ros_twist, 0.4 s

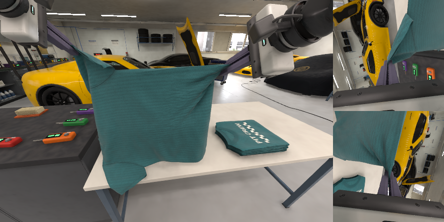R 571 -131 479, 82 27 -50, 48 15 86, 4. L 559 388 539, 84 20 -50, -49 -12 -87, 3. Base. Head 7 29. Camera 160 11 539, 87 11 -48, 12 -99 0

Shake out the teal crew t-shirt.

right_twist: {linear: {x: 0.028, y: -0.046, z: 0.008}, angular: {x: 0.00, y: 0.00, z: 0.00}}
right_gripper: {position: 0.001}
left_twist: {linear: {x: 0.027, y: -0.045, z: 0.006}, angular: {x: 0.02, y: 0.00, z: 0.00}}
left_gripper: {position: 0.000}
cmd_vel: {linear: {x: 0.000, y: 0.000}, angular: {z: 0.000}}
head: {pan: 0.00, tilt: 0.00}
